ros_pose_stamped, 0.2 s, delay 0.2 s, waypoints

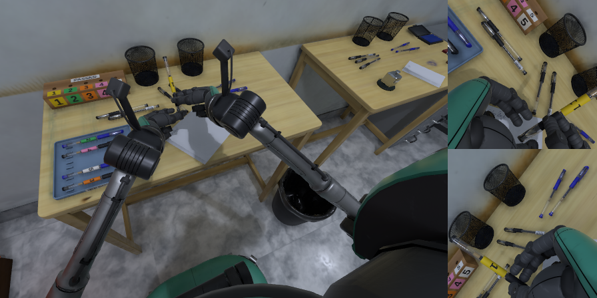R 532 -110 876, 59 71 -39, 59 -70 -40, 6, tips 16 35 124, 24 57 125, 7 56 125, -10 41 62, -21 40 56. L 514 -92 847, 46 -82 -33, -65 -57 51, 24, tips 15 -27 125, 24 -66 126, 6 -66 125, -10 -40 66, -22 -39 60. Base. Head -24 46. Camera 151 -33 1228, 49 -28 -83, -40 -91 8
right_pose: {position: {x: 0.5323, y: -0.1101, z: 0.8760}, orientation: {x: -0.814, y: -0.181, z: -0.435, w: 0.339}}
right_gripper: {position: 0.0062}
right_thumb: {thumb_x: 0.0157, thumb_y: 0.0352, thumb_z: 0.1243}
right_index: {index_x: 0.0237, index_y: 0.0568, index_z: 0.1254}
right_middle: {middle_x: 0.0067, middle_y: 0.0559, middle_z: 0.1251}
right_ring: {ring_x: -0.0095, ring_y: 0.0409, ring_z: 0.0620}
right_little: {little_x: -0.0212, little_y: 0.0402, little_z: 0.0560}
left_pose: {position: {x: 0.5138, y: -0.0921, z: 0.8475}, orientation: {x: 0.791, y: -0.200, z: 0.397, w: 0.421}}
left_gripper: {position: 0.0240}
left_thumb: {thumb_x: 0.0152, thumb_y: -0.0273, thumb_z: 0.1245}
left_index: {index_x: 0.0235, index_y: -0.0662, index_z: 0.1256}
left_middle: {middle_x: 0.0059, middle_y: -0.0664, middle_z: 0.1250}
left_ring: {ring_x: -0.0099, ring_y: -0.0400, ring_z: 0.0662}
left_little: {little_x: -0.0215, little_y: -0.0392, little_z: 0.0599}
base: {forward: 0.0000, left: 0.0000, turn_left: 0.000}
head: {pan: -0.418, tilt: 0.805}

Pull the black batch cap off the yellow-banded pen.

right_pose: {position: {x: 0.5323, y: -0.1096, z: 0.8758}, orientation: {x: -0.814, y: -0.181, z: -0.435, w: 0.340}}
right_gripper: {position: 0.0000}
right_thumb: {thumb_x: 0.0151, thumb_y: 0.0393, thumb_z: 0.1227}
right_index: {index_x: 0.0238, index_y: 0.0554, index_z: 0.1249}
right_middle: {middle_x: 0.0063, middle_y: 0.0551, middle_z: 0.1245}
right_ring: {ring_x: -0.0096, ring_y: 0.0406, ring_z: 0.0620}
right_little: {little_x: -0.0210, little_y: 0.0402, little_z: 0.0559}
left_pose: {position: {x: 0.5158, y: -0.0964, z: 0.8473}, orientation: {x: 0.798, y: -0.191, z: 0.398, w: 0.410}}
left_gripper: {position: 0.0237}
left_thumb: {thumb_x: 0.0151, thumb_y: -0.0272, thumb_z: 0.1245}
left_index: {index_x: 0.0235, index_y: -0.0664, index_z: 0.1256}
left_middle: {middle_x: 0.0059, middle_y: -0.0663, middle_z: 0.1254}
left_ring: {ring_x: -0.0097, ring_y: -0.0402, ring_z: 0.0661}
left_little: {little_x: -0.0213, little_y: -0.0392, little_z: 0.0599}
base: {forward: -0.0001, left: -0.0003, turn_left: 0.000}
head: {pan: -0.417, tilt: 0.803}
